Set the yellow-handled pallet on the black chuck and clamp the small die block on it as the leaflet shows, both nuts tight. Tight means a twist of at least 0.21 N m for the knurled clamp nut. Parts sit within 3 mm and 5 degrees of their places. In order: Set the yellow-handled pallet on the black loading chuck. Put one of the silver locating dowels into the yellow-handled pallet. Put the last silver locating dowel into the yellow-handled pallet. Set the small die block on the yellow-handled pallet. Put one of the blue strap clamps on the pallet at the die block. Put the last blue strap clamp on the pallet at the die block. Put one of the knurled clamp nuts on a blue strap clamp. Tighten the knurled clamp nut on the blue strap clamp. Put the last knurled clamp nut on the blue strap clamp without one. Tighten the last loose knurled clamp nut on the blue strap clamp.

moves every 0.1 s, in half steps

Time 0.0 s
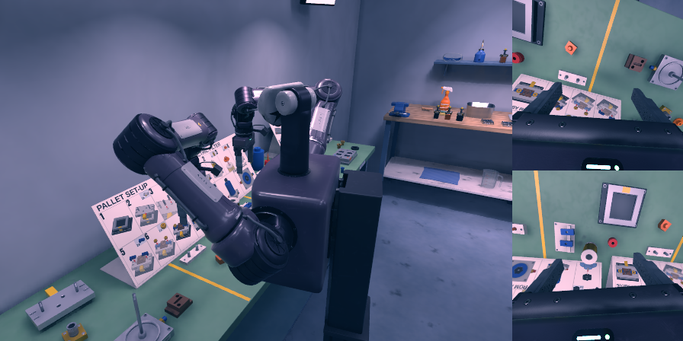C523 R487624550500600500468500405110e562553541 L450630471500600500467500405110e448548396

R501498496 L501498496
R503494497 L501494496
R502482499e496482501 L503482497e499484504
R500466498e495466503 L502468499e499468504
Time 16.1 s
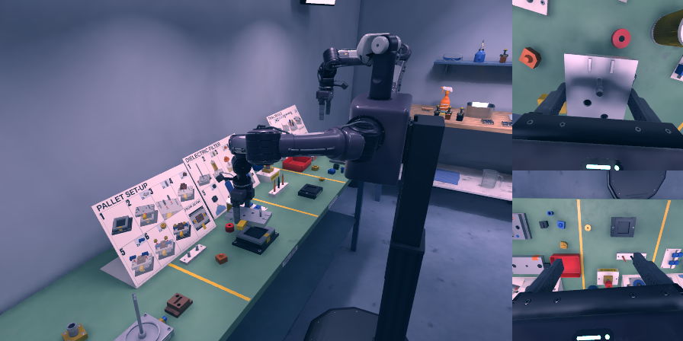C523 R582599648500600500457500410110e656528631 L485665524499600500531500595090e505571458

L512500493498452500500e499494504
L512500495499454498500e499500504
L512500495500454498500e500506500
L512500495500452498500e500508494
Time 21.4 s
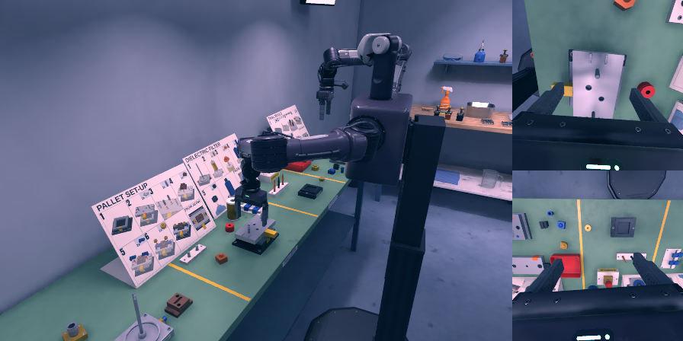C523 R583599648500600500457500410110e656529631 L492664517499600500414500551098e508571449

L433454481500502500460e502456507
L408476474500502500460e496476517
L393490468498504500460e493490521
L385496466500504500471
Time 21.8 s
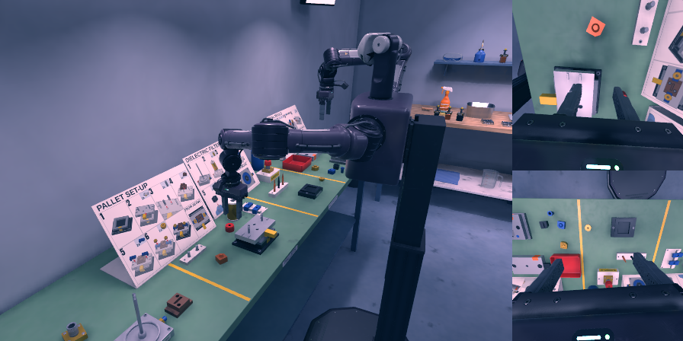C523 R583599648500600500457500410110e656528631 L472657512500600499415500553041e508564452

L385500466500504500500
L391504468
L410522473500504502500
L433542481
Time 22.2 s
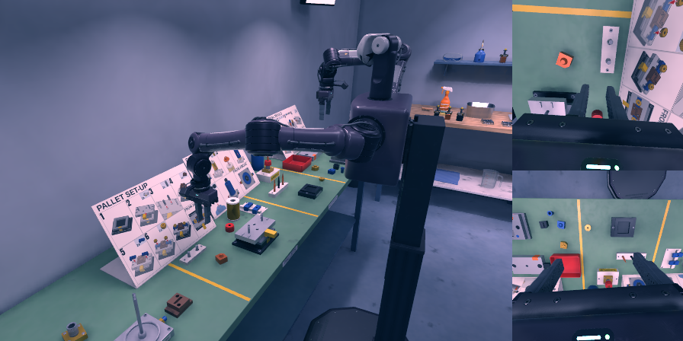C523 R582599648500600500457500410110e656528631 L448659505500600500417501555027e504566462

L460564488
L481578493
L495566495
L500544498
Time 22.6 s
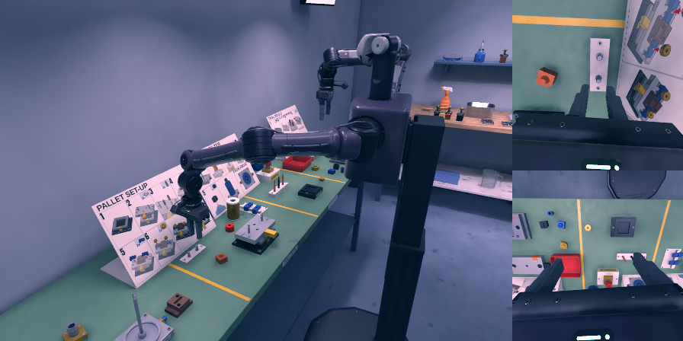C523 R582599648500600500457500410110e656528631 L442674503500600499417501556027e502575469

L504520501
hold
L502498499
hold
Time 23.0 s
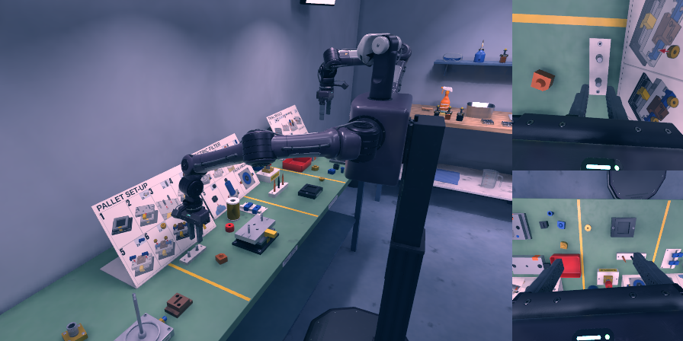C523 R583599648500600500457500410110e656528631 L442677503500600499417500556027e502576469

L502500499
L502508499
L502518500502500500500
L501530502
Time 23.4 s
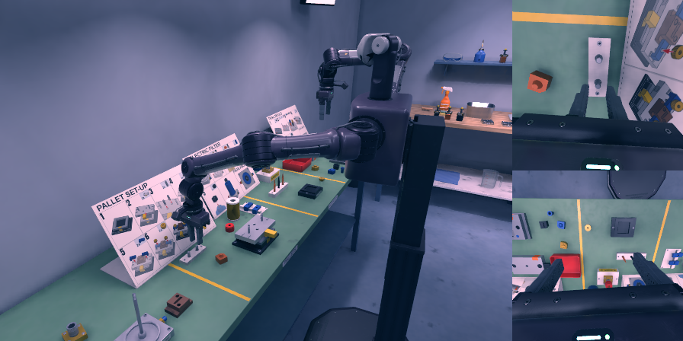C523 R583599648500600500457500410110e656528631 L442680504499600500417500556027e502578470

L502536500
L502532500
L502522499
L502510499
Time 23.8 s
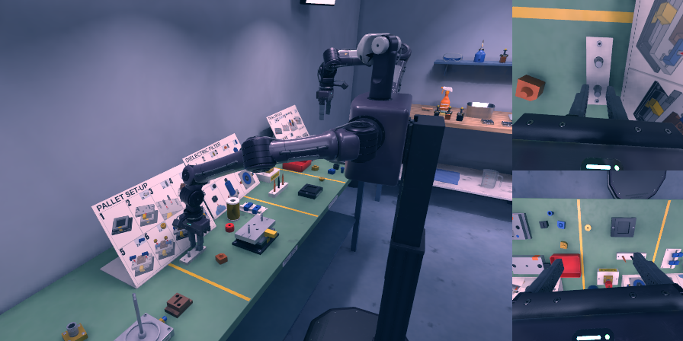C523 R582599648500600500457500410110e656528631 L442686504500600500417500556027e502582472

L502500499500500500500
hold
L502498499500500500473
hold
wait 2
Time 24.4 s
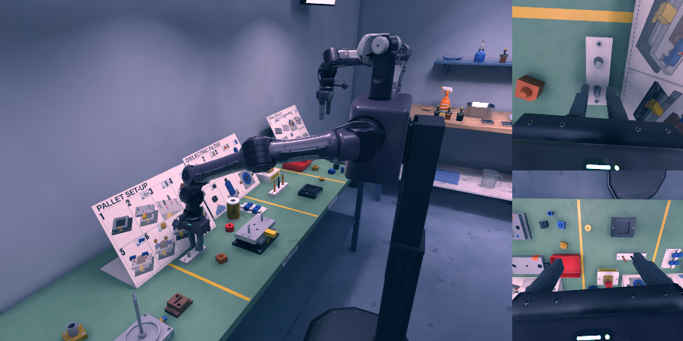C523 R582599648500600500457500410110e656528631 L442686504500600500417500556027e502582473

hold
hold
hold
hold
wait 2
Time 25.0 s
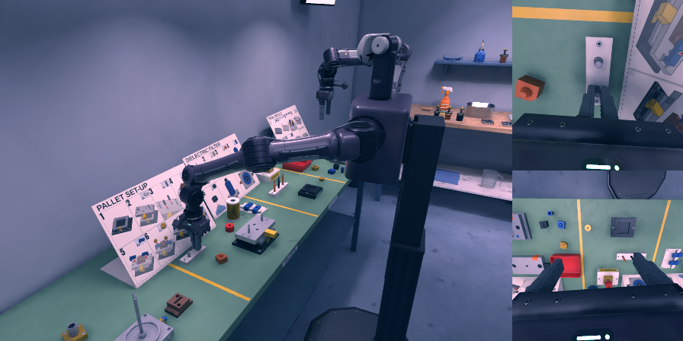C523 R582599648500600500457500410110e656528631 L442686504500600500417500556008e502582473

L502484499
L504468499
L510442501
L521424505
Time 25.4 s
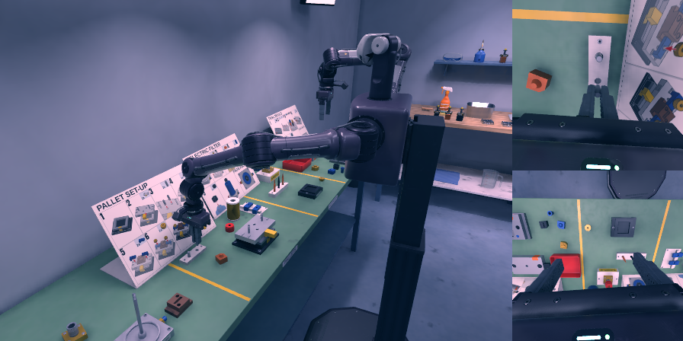C523 R582599648500600500457500410110e656528631 L443677505499600500417499556008e502578470

L540420514
L562430522
L582448534e511470464
L599466542e512476468
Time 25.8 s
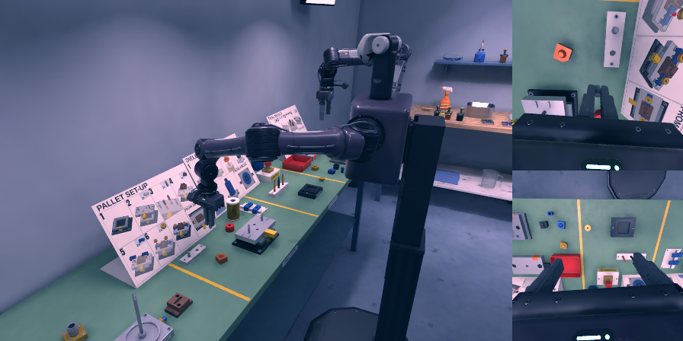C523 R583599648500600500457500410110e656528631 L458663511499600500417499556008e504569460

L606484544
L606496544500500498500
L606502546
L606510544
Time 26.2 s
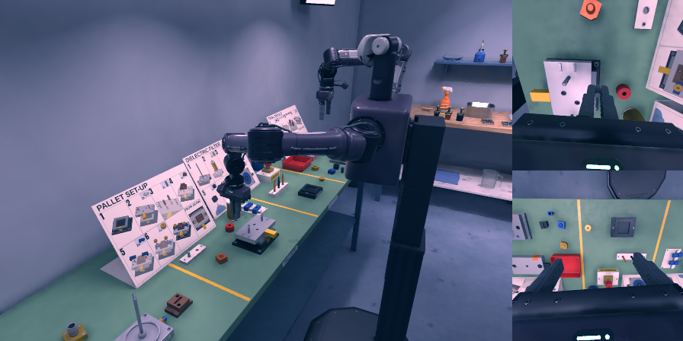C523 R583599648500600500457500410110e656528631 L481663521499600500417499556008e506569456

L593520538
L575530530
L547530518e493508521
L521526507
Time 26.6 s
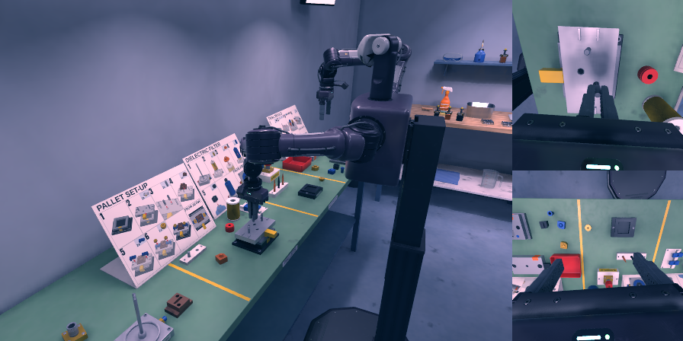C523 R583599648500600500457500410110e656528631 L495669527500600500417500556008e504571459

L506514500
hold
hold
hold
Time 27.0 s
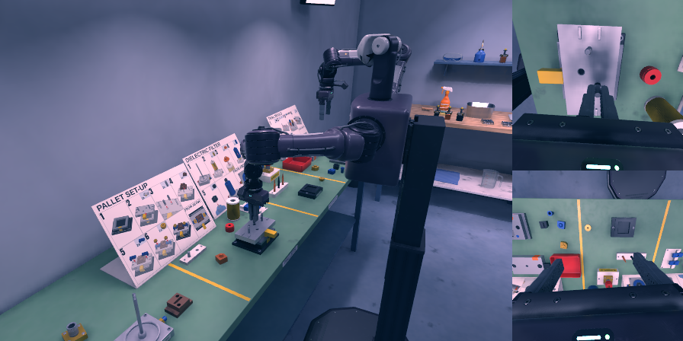C523 R583599648500600500457500410110e656528631 L495670527500600500417500556008e504572460

L502500499
L502504499
L502508499
L500508498
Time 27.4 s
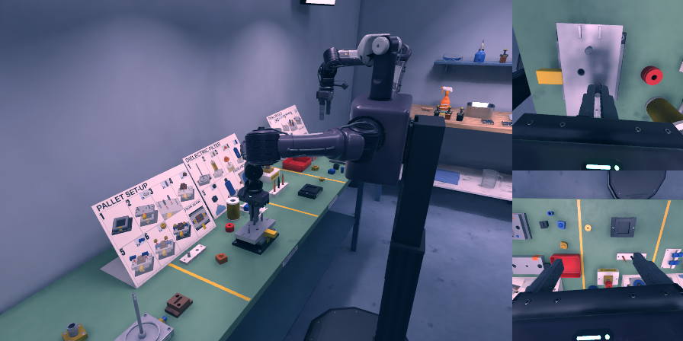C523 R583599648500600500457500410110e656528631 L495671527500600500417500556008e504572460

L500508498
L502510499
L502510499
L502508499
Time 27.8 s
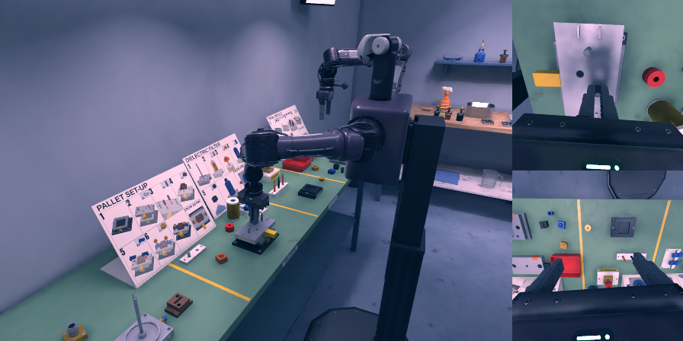C523 R583599648500600500457500410110e656528631 L495674527500600500417500556008e504573460

L502508499
hold
hold
hold
L502500499500500500516
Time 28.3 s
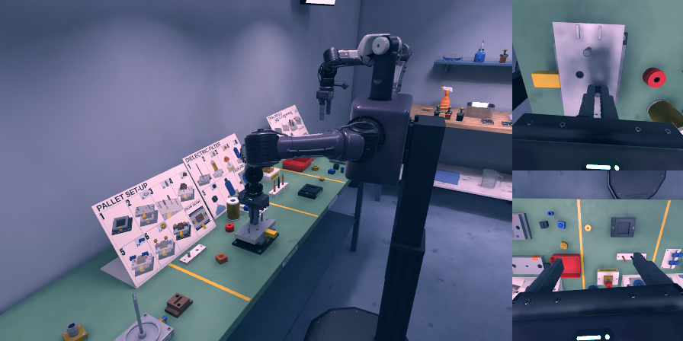C523 R583599648500600500457500410110e656528631 L495674527500600500417500556008e504574461

hold
hold
hold
hold
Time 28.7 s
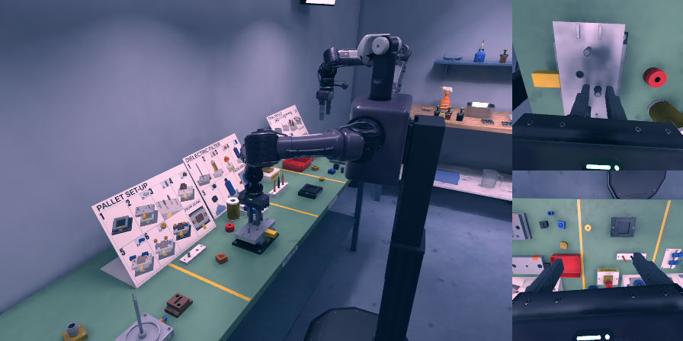C523 R583599648500600500457500410110e656528631 L495675527500600500417500556024e504574461

hold
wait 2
L500486498
L499474496
L495470495
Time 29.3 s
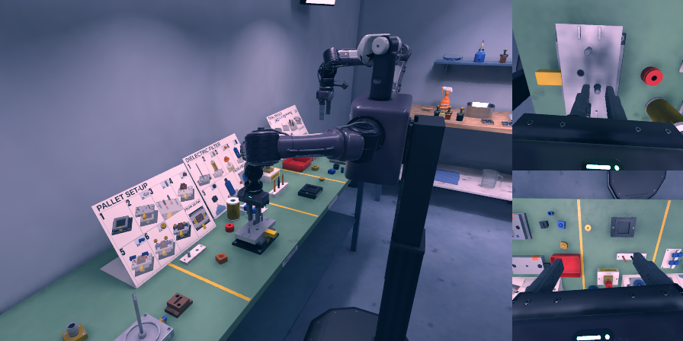C523 R583599648500600500457500410110e656528631 L495671527500600500417500556024e504573460

L488472491500500500503
L466476479
L441484464
L421488453
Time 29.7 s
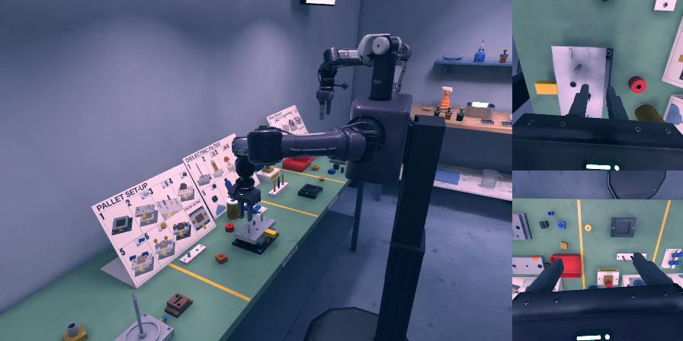C523 R583599648500600500457500410110e656528631 L485667521500600500417500556027e505571456

L409492446e505490489
L405496445
L403498444
L405500445
